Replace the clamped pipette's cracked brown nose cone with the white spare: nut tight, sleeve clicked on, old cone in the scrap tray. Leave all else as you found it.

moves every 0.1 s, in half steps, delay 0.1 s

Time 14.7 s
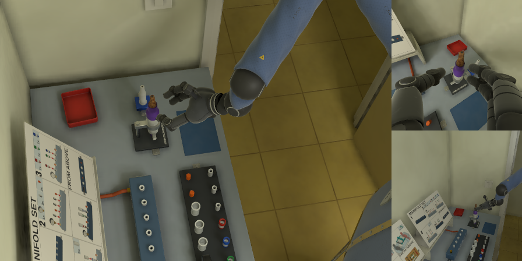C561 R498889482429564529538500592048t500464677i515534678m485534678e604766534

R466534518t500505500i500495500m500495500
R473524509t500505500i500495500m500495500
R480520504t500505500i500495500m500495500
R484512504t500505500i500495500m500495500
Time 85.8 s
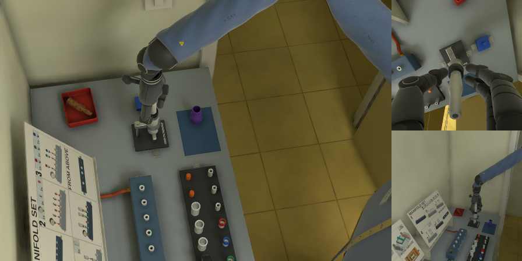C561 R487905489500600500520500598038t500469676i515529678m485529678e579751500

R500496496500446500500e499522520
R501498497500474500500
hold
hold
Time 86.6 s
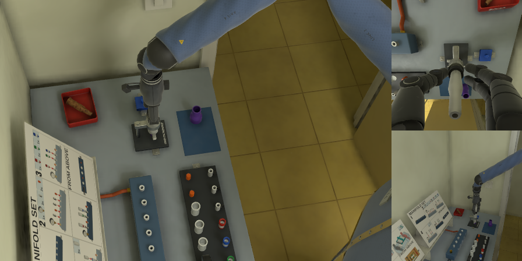C561 R487905489500600500488500599034t500471676i515527678m485527678e580754504

R500496496500502500500i500496500m500496500
Rt500499500i500496501m500496501
R501498497500504500500i500496500m500496500
R501498497500510500500i500496500m500496500
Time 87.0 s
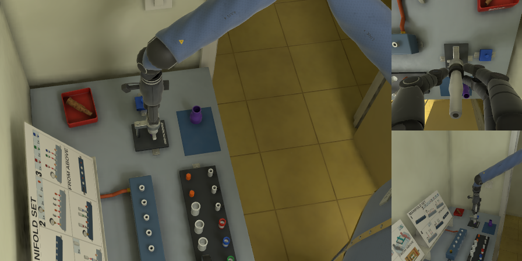C561 R487905488500600500489500599030t500470676i515522678m485523678e580754504

R501496497500526500500i500495500m500495500
R501496497500544500500i500495500
R501498497500572500500i500495500m500501500
R502500495500594500500t500504499i500498499m500497498
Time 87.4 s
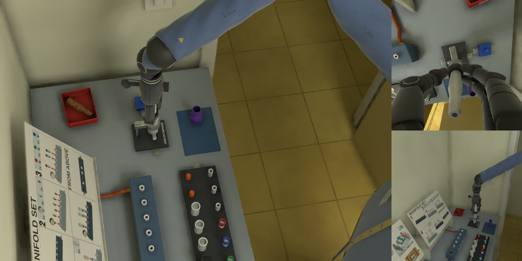C561 R487905489500600500514500599027t500470676i515518678m485520679e580756506

R502498495500604500500t500513496i500492496m500489496
R502498495500606500500t500523492i500484493m500480493
R501498493502606499500t500528488i500479490m500475490
R501498493502606499500i500480491
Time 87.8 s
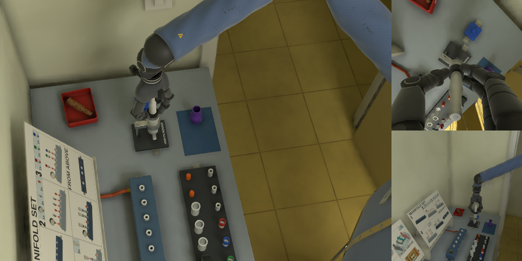C561 R487905489500600500579500561021t500474676i515515677m485520678e582765514

R501496491500606500500t500527488i500479491m500474489e498542522
R501496491501606502500e500540522
R499496492501604502500e499542520
R499496492500602500500e499542518
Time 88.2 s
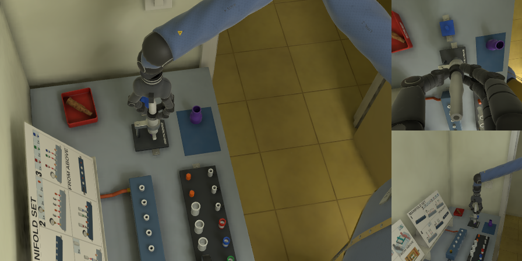C561 R488905489500600501599500488020t500475675i515515677m485520678e583773520

R497496493500600500500e498540516
R495496493501600502500e498540516
R495496493501600502500e500540515
R495496493501602502500e496538510
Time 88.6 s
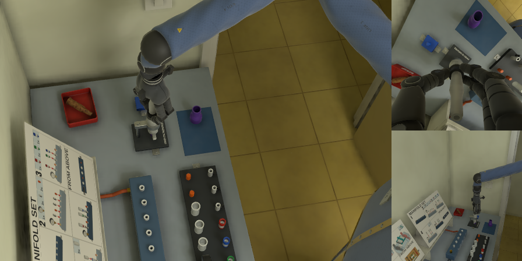C561 R488905489501600500565500424021t500475675i515515677m485520678e583780524

R493496494501602502500e495536509
R493496494501602502500e498534510
R492496497501600502500e498536510
R492496497501600502500
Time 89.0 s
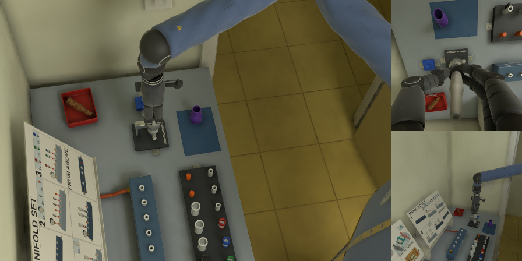C561 R488905488501600500496500400021t500474675i515515677m485520678e584787526

R493496499501602502500e496532506
R493496499501602502500
R494496500501602502500
R494496500500600500500e497526503
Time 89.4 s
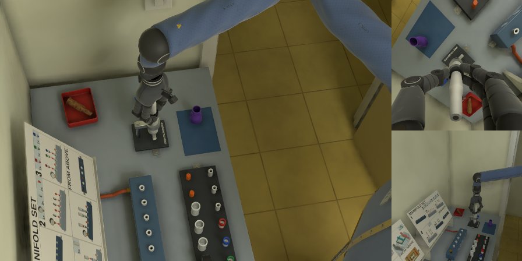C561 R488905488500600500429500429021t500474675i515515677m485519678e584793529

R494496502502600499500
R496496502502602499500
R499496503501600502500
R499496503501594502500e499516503
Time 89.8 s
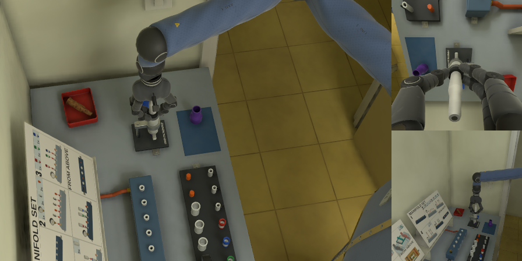C561 R487905488500600500400500496020t500474675i515514677m485519678e584799530

R501496502502578499500e494482492
R501496502502556499500e495468489
R501496502500530500500
Ri500481491
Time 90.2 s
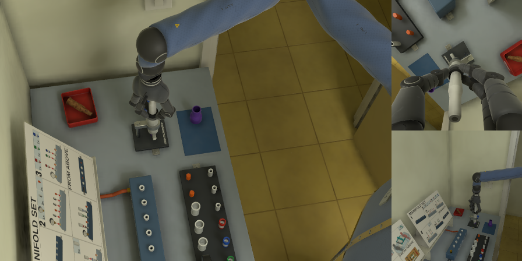C561 R487905488500600500410500544020t500474675i515514677m485519678e584797529

hold
hold
R503496501t500519494i500488495m500483494e496492495
Rt500504499i500497499m500496499e498484494
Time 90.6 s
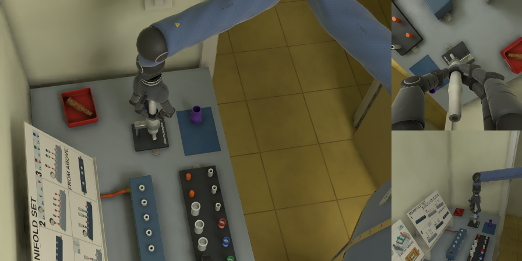C561 R487905488500600500411500546020t500474675i515514677m485519678e584797529

Rt500499500i500501500m500501500
R503496501502494499500t500498500i500502500m500502500
R503498501502474499500t500497500i500503500m500503500
R502498499500450500500t500496500i500506500m500506500e498488494
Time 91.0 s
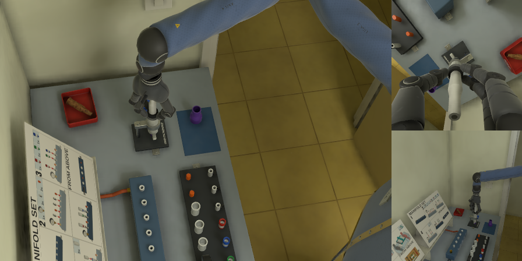C561 R487905488500600500410500543026t500470676i515517678m485521678e584794529

R504498498500424500500t500495500i500513500m500508500
R503496497500406500500t500497500i500513500
R500496496500400500500t500501500i500508500e495474487
R500496496500400500500t500504501i500502501
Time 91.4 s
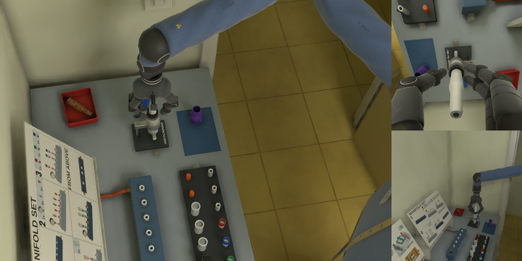C561 R487905489500600500401500486041t500466676i515530678m485529678e584790528

R501496497500400500500
R502498499500400500500i500499500e494472485
R501498497500400500500
R501494497500400500500
